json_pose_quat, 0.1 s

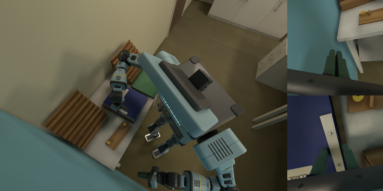R 320 -291 74, 0 -1 -100, 83 56 0, 33. L 371 194 119, 75 -51 -43, -66 -48 -57, 4. Base. Camera 400 170 1126, -26 -41 -87, -90 44 6
{"right": {"position": [0.320, -0.291, 0.074], "rotation": [0.002, 0.467, 0.884, -0.002], "gripper": 0.033}, "left": {"position": [0.371, 0.194, 0.119], "rotation": [0.025, -0.677, 0.509, -0.531], "gripper": 0.004}, "base": [0.000, 0.000, 0.000]}

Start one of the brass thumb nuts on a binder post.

{"right": {"position": [0.320, -0.291, 0.075], "gripper": 0.038}, "left": {"position": [0.371, 0.194, 0.118], "gripper": 0.007}}
